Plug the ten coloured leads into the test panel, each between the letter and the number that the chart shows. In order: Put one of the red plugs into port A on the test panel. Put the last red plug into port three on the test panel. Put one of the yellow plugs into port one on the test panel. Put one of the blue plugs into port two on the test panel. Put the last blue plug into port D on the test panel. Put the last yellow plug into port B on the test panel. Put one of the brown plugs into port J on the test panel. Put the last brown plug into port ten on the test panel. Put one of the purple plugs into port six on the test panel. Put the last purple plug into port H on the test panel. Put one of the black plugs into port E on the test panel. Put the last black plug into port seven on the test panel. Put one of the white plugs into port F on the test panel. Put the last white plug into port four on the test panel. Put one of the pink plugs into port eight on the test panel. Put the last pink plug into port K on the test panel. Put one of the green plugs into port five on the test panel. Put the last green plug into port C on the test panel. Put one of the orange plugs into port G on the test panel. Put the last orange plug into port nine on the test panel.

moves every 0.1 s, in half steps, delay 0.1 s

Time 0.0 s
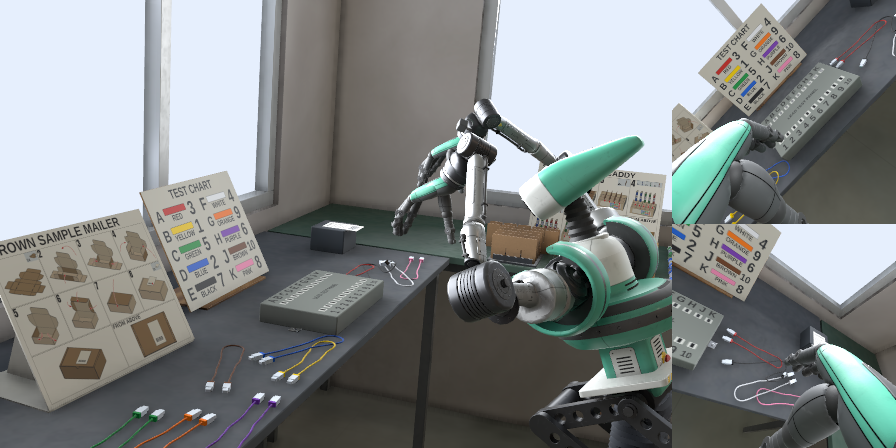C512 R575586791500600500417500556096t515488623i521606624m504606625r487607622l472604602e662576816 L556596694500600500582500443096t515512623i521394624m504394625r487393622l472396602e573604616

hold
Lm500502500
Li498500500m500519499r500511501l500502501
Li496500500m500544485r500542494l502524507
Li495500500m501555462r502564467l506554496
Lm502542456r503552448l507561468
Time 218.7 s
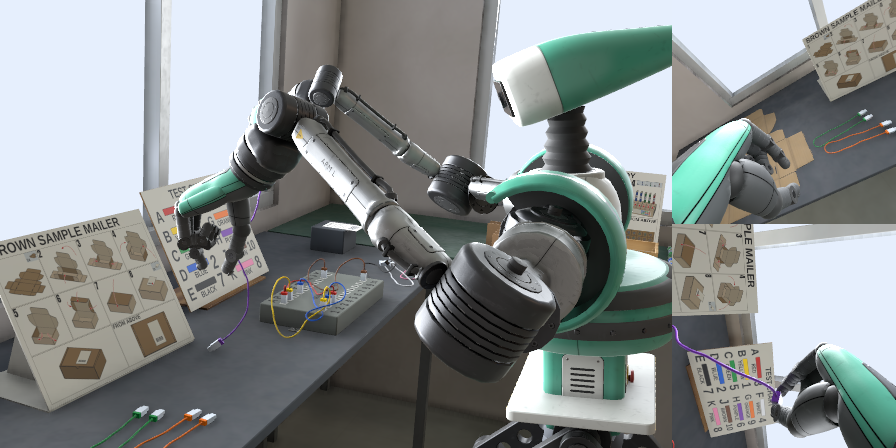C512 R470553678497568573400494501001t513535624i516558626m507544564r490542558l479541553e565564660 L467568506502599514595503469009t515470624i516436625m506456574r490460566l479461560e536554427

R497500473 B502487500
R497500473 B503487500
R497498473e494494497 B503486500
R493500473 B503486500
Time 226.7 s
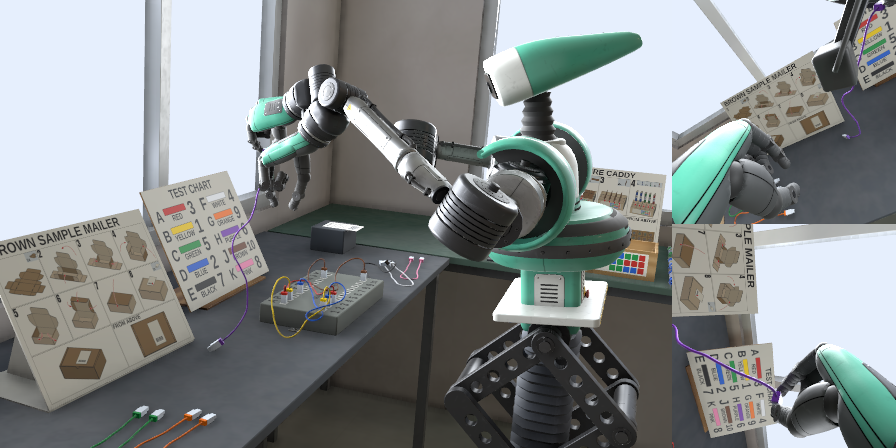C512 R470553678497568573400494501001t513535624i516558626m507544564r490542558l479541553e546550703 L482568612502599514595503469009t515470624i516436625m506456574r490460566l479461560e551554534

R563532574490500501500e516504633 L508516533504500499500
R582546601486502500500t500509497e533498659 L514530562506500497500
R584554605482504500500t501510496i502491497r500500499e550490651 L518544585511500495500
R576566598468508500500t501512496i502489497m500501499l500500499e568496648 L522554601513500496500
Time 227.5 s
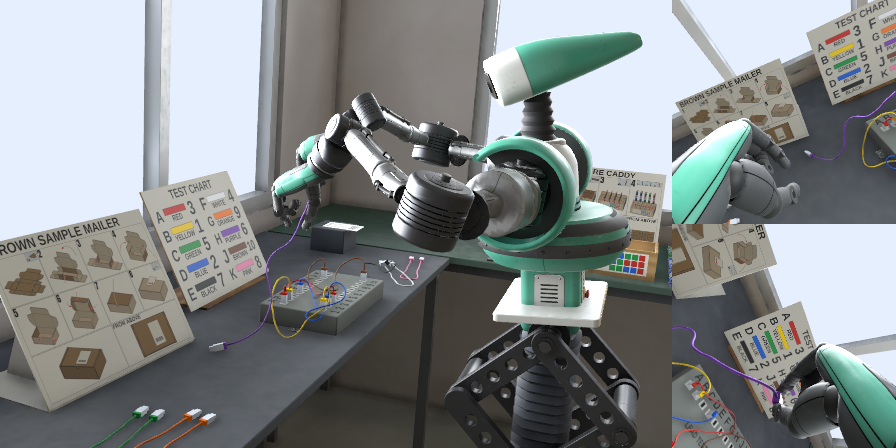C512 R493576708497589546401493509001t512536624i516558626m507545564r490543557l478541552e565555754 L488583641506596526595502470009t515470624i516436625m506456574r490460566l479461560e539554541

R556610586428518509500e657590586 L524562614517498494500
R558614584430518513500e681568571 L524564612517498494500
R558612584430518515500e693532552 L523560610519500496500
R558612582431518518500e691496534 L520556599519500496500
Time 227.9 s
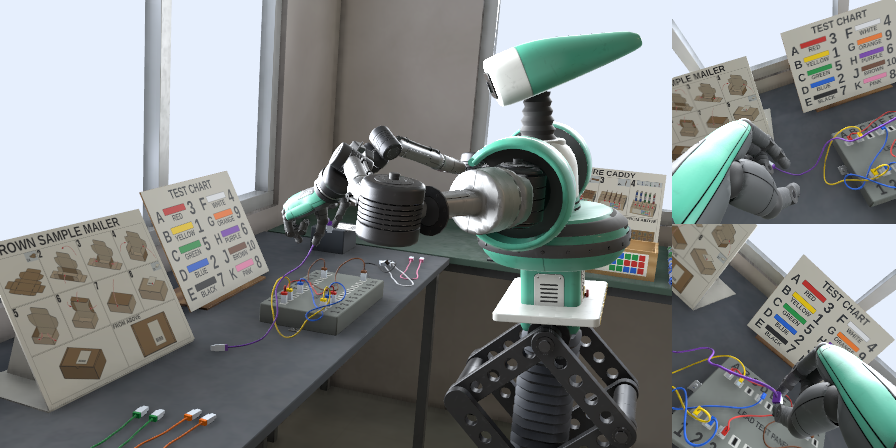C512 R505602725493599492404496526001t512536624i516558626m507545563r490543556l478542551e595573772 L494598668511592539595501470009t515470624i516436625m506456574r490460566l479461560e525557554

R559614580433518520500 L517550587515498496500
R552606571439516521500 L512538564510498497500
R543596560449512518500 L507524543508498499500
R526576537470508510500 L502512520
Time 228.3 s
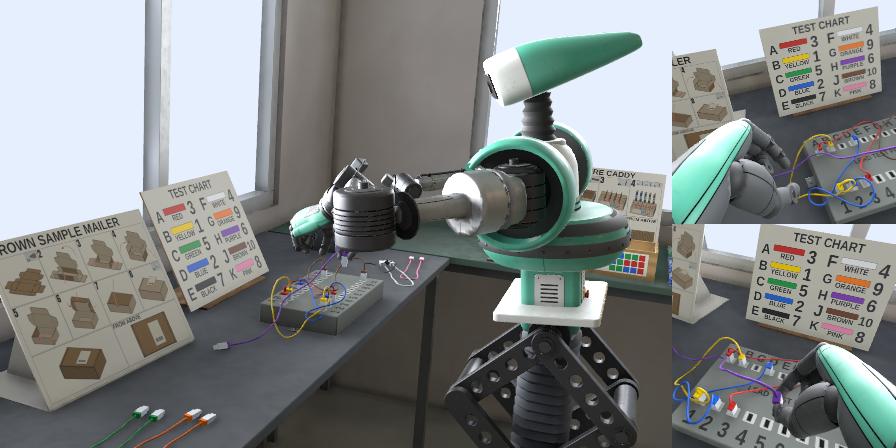C512 R515622738481587454407499537001t512536624i516558626m507545563r490543556l478542551e628570777 L497606683514588546595501470009t515470624i516436625m506456574r490460566l479461560e516564567

R510556517487506504500
R500530504498502502500
R500512500t504511497i502490497
Rt504507498i501493498
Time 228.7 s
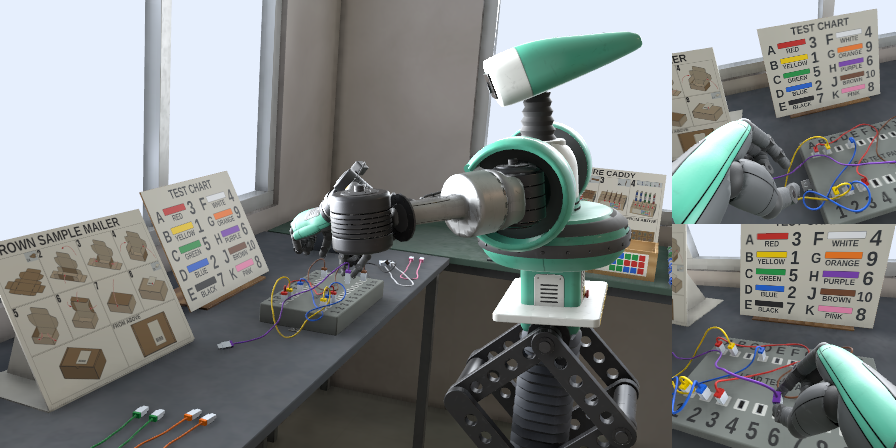C512 R518634742474579444409500541001t512536624i516558626m507545563r490543556l478542551e632570776 L497608686513587548596501471009t515470624i516436625m506456574r490460566l479461560e515565569

Rm500500501r500499501l501499501
Rt502507498
Rm500500502
R498498498
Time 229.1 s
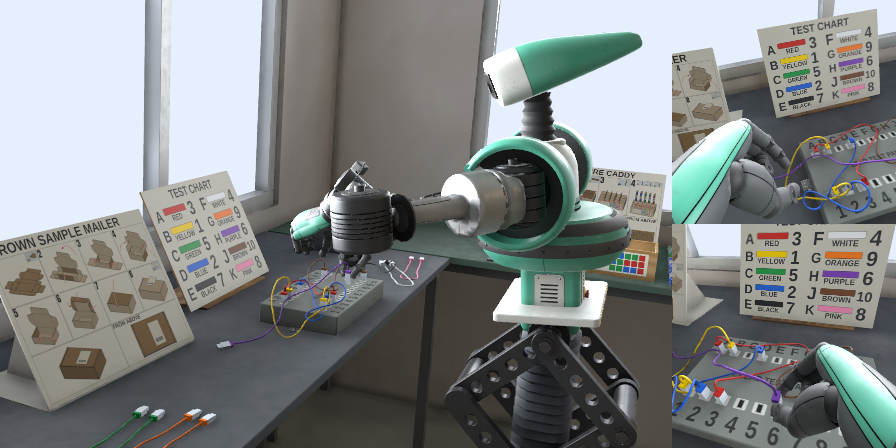C512 R518634742475579444409500541001t514535624i516559626m507545564r490542557l479541552e632570776 L497608686513587548596501471009t515470624i516436625m506456574r490460566l479461560e515565569

hold
hold
hold
hold
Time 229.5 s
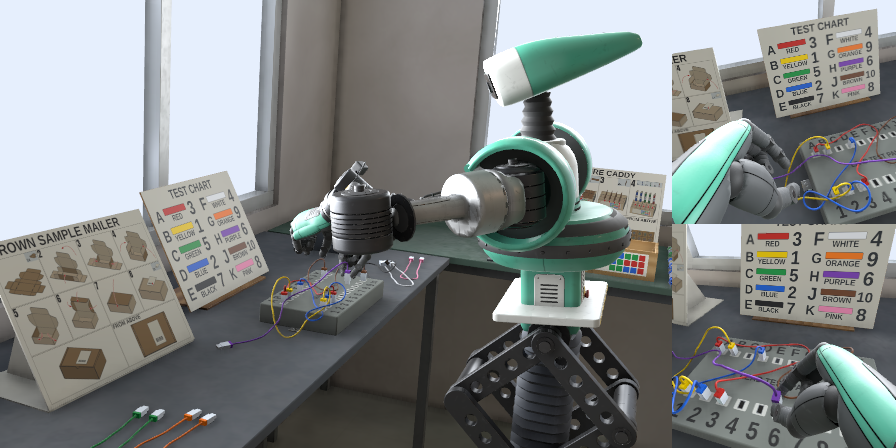C512 R518634742475579444409500541001t514535624i516559626m507545565r490542557l479541552e632570776 L497608686513587548596501471009t515470624i516436625m506456574r490460566l479461560e515565569

hold
hold
hold
hold
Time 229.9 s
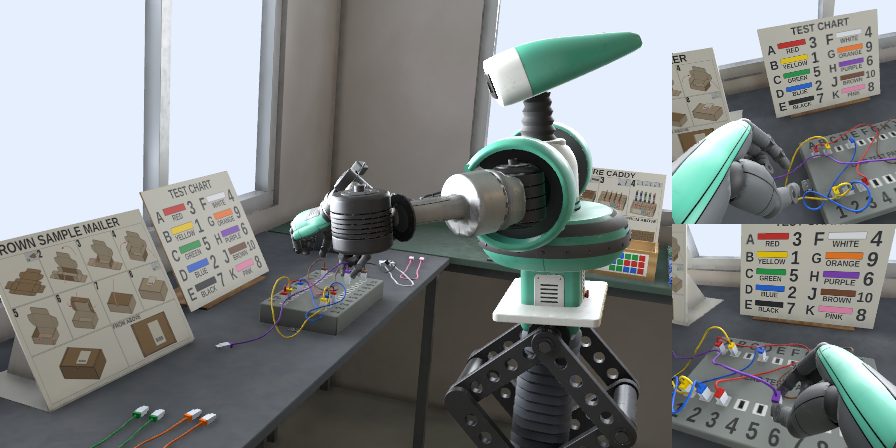C512 R518634742475579444409500541001t514535624i516559626m507545565r490542557l479541552e632570776 L497608686513587548596501471009t515470624i516436625m506456574r490460566l479461560e515565569

hold
hold
hold
R500506502497502506500
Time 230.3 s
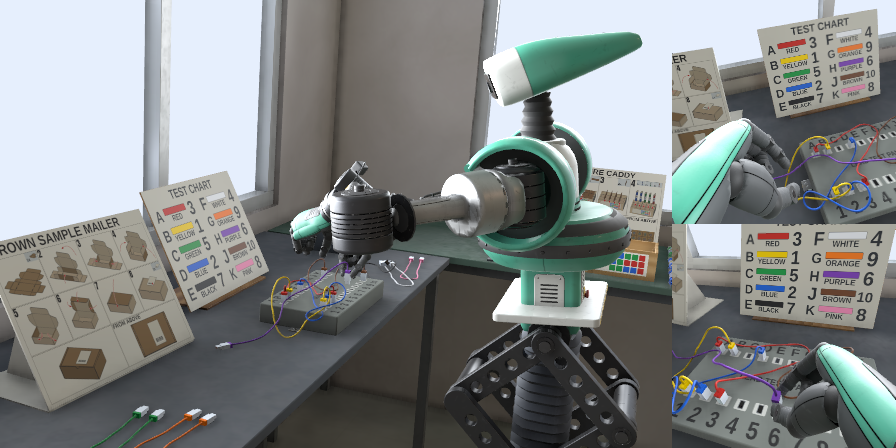C512 R518634742475579444409500541001t514535624i516559626m507545565r490542557l479541552e632570776 L497608686513587548596501471009t515470624i516436625m506456574r490460566l479461560e515565569

R500514502495502509500
R502520502495502509500
R502520502497502508500
R502514500
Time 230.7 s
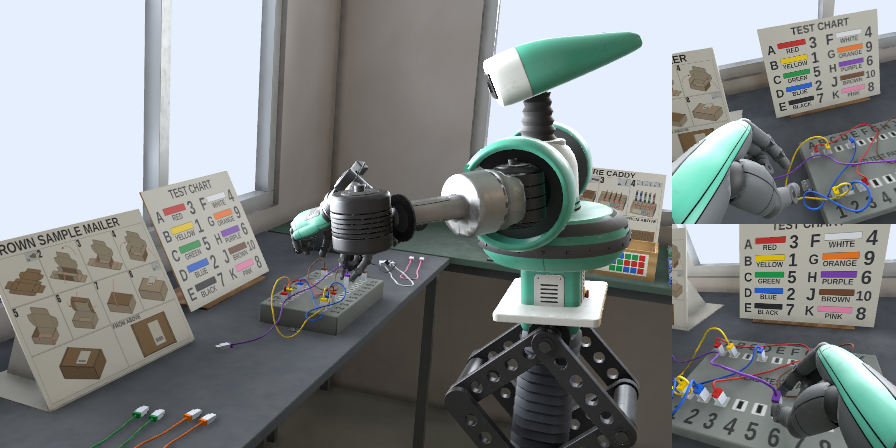C512 R518637742470576442409496542001t514535624i516559626m507545565r490542557l479541552e632571776 L497608686513587548596501471009t515470624i516436625m506456574r490460566l479461560e515565569

R502504500500500502500
hold
hold
R500502500499502496500t500507498r499500501l500500501
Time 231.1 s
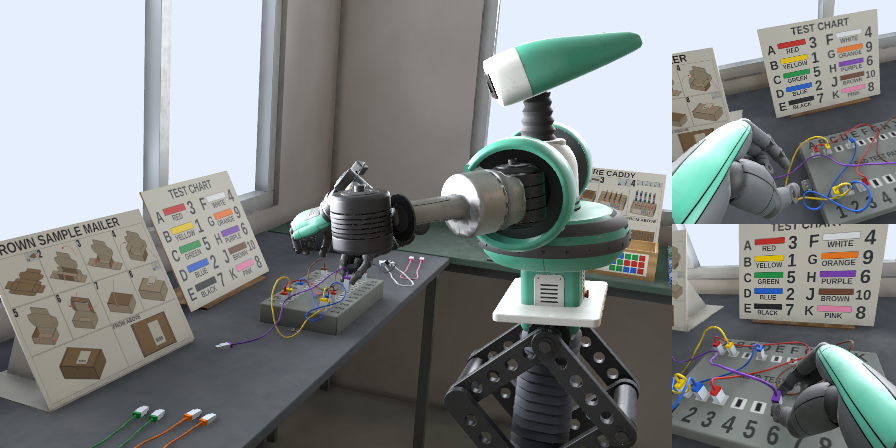C512 R518638742468575442410495542001t514535624i516559626m507545565r490542557l479541552e632571776 L497608686513587548596501471009t515470624i516436625m506456574r490460566l479461560e515565569

R498504502499504494500
R498506502
R500510500500502496500
R500512500500500498500
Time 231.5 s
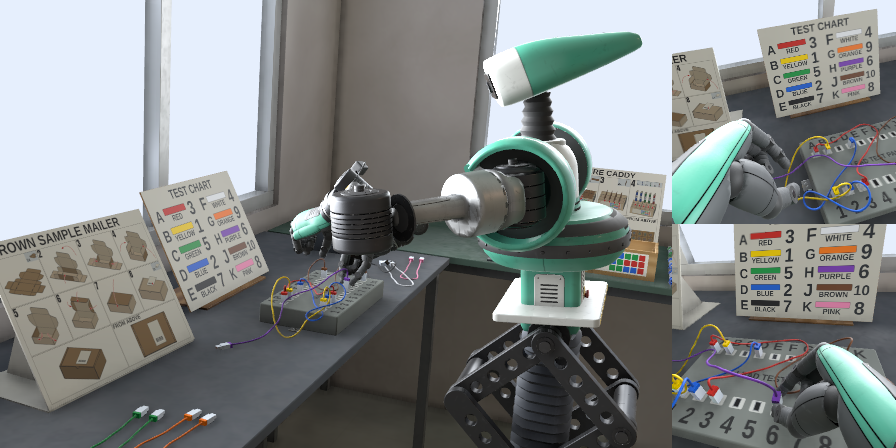C512 R517639743470576442410498544001t513535624i516558626m507545565r490542558l478541553e632572776 L497608686513587548596501471009t515470624i516436625m506456574r490460566l479461560e515565569

R500512500
Rt501509497i501491497r500500499
R500506498t501510497i502490497m500500499l500500499
Rt501512496i502488496r500501498
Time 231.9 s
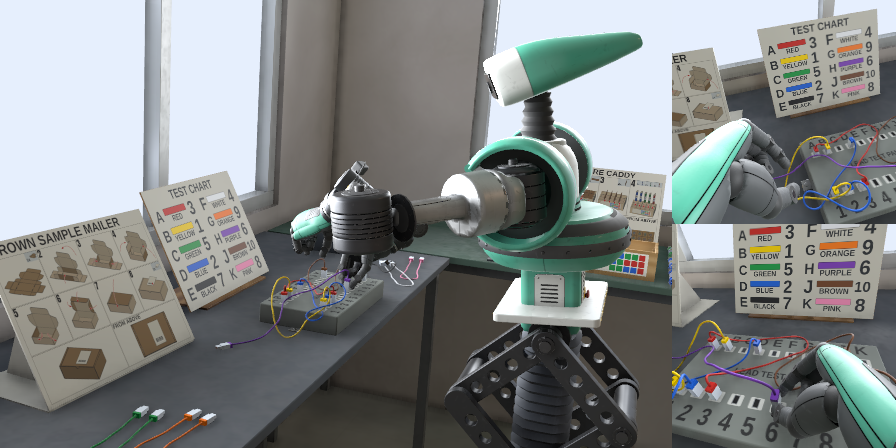C512 R518641743470576442410498544001t513535624i516558626m507545565r490542558l478541553e631573776 L497608686513587548596501471009t515470624i516436625m506456574r490460566l479461560e515565569

Rt501513496i502487496m500500498
Rt502514495i502487495l500501499
Rt502515495i502486495
hold
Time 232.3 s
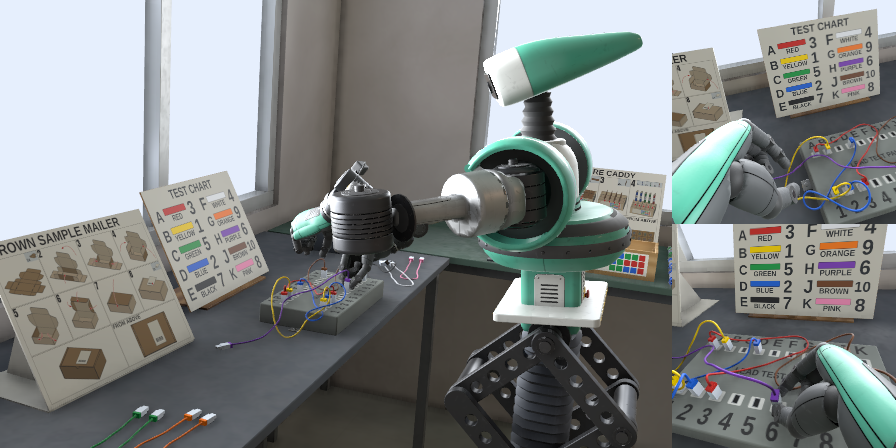C512 R518641742470576442410498544001t513536624i516558626m507545563r490543557l478541552e631573776 L497608686513587548596501471009t515470624i516436625m506456574r490460566l479461560e515565569

R500492500
R500482500
R500480500t503513496i502487495r500500499
R502490500t503508498i501492497
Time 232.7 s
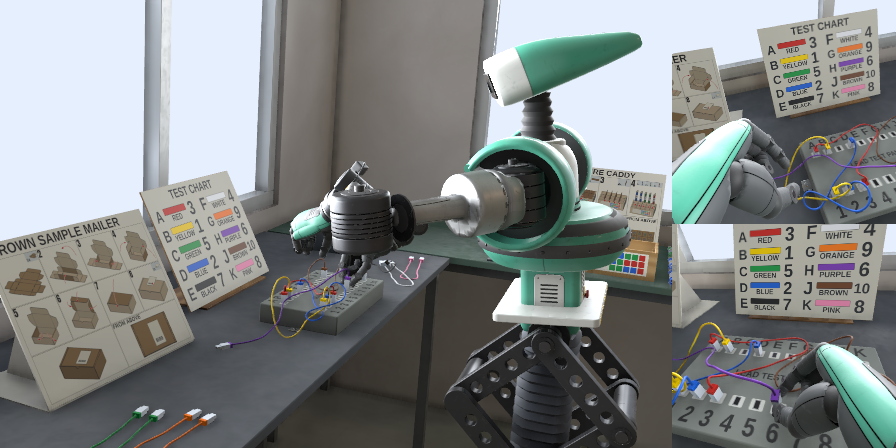C512 R518639743470576442410498544001t512536624i516558626m507545563r490543556l478542551e631572776 L497608686513587548596501471009t515470624i516436625m506456574r490460566l479461560e515565569

R504500500t503507499i501493498m500500501r500499500
R502504500t502507498r500500501l501499501
R502506500m500500502
R500508500r500500501
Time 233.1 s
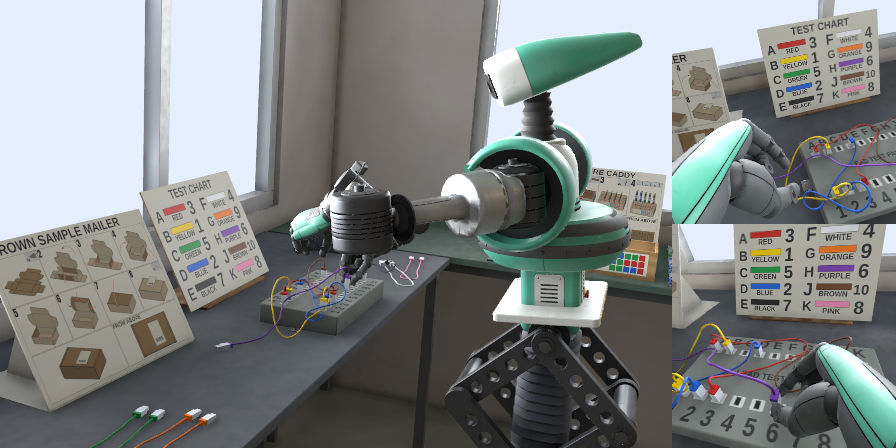C512 R518639743470576442410498544001t514535624i516559626m507545564r490543557l478541551e632571776 L497608686513587548596501471009t515470624i516436625m506456574r490460566l479461560e515565569

R500510500
R500512500
hold
hold
